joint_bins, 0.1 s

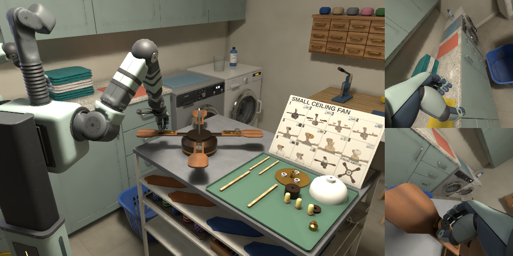R joints 152 22 -1 124 4 10 -26, 488 -257 118, 1 0 -100, 99 12 1, 23, tips 12 21 104, 18 57 105, 3 57 105, -10 56 102. L joints 170 62 44 123 79 -9 -28, 426 331 282, 0 0 -100, -99 -17 0, 48, tips 13 -9 104, 17 -70 106, 4 -70 105, -10 -71 103. Torso joints 726. Base. Camera -704 -768 712, 87 26 -42, 28 -96 -1

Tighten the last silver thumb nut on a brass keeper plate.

128 128 128 128 128 128 128 55 128 127 128 128 129 128 128 127 128 128 127 128 128 128 128 128 128 128 128 152 128 128 128 128 128 128 128 128 128 128 128 128 128 128 128 128
